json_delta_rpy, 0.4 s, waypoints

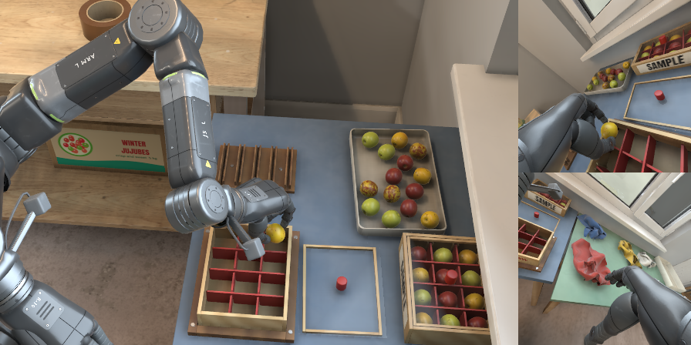R 429 -76 187, 0 0 -100, 100 -9 0, 96, tips 15 -12 123, 21 106 124, 4 106 125, -13 107 122, -28 104 102. L 573 284 74, 10 18 -98, -46 -86 -21, 15, tips 15 -26 125, 15 -68 125, 6 -44 64, -11 -42 58, -22 -41 53. Camera 801 -382 1034, -24 61 -76, 93 36 0

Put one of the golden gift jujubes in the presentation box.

{"right": {"position": {"x": 0.3, "y": 0.2, "z": -0.1}, "rotation": {"roll": -0.3, "pitch": 0.0, "yaw": 0.6}}, "left": {"position": {"x": -1.0, "y": 0.2, "z": -17.5}, "grip": 0.01, "thumb": {"thumb_x": 1.2, "thumb_y": -7.6, "thumb_z": -2.1}, "index": {"index_x": 1.0, "index_y": 6.9, "index_z": -1.6}, "middle": {"middle_x": 0.0, "middle_y": 0.0, "middle_z": -0.1}, "ring": {"ring_x": 0.8, "ring_y": 0.5, "ring_z": 0.2}, "little": {"little_x": 0.5, "little_y": 0.4, "little_z": 0.3}}}
